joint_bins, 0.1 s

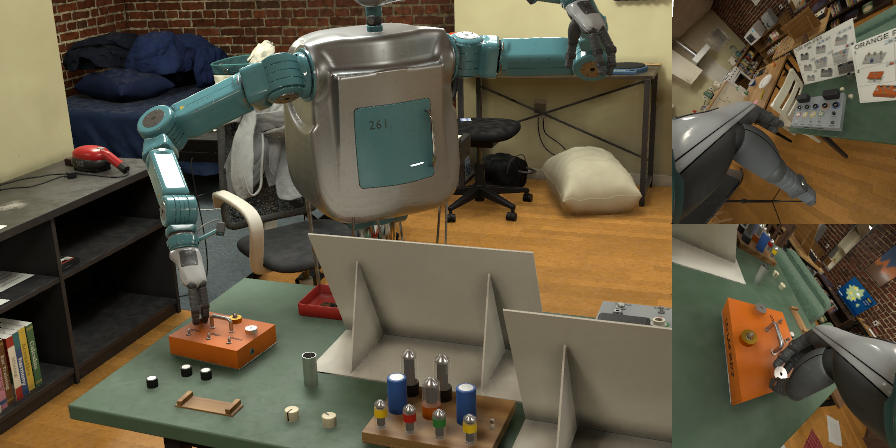R joints -54 55 31 106 53 -31 14, 277 -544 64, 0 0 -100, 98 -19 0, 16, tips 15 33 124, 24 62 126, 5 65 126. L joints 82 58 -29 119 76 -115 45, 415 315 492, 0 0 -100, -100 0 0, 96, tips 15 12 123, 21 -106 124, 4 -106 125. Torso joints 388. Base. Camera 1996 -953 807, -88 37 -31, 41 91 -6

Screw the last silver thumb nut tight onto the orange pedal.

147 108 127 137 94 99 160 3 128 128 128 128 128 128 128 128 128 128 128 128 128 128 128 128 255 128 128 128 128 128 128 128 128 128 128 128 128 128
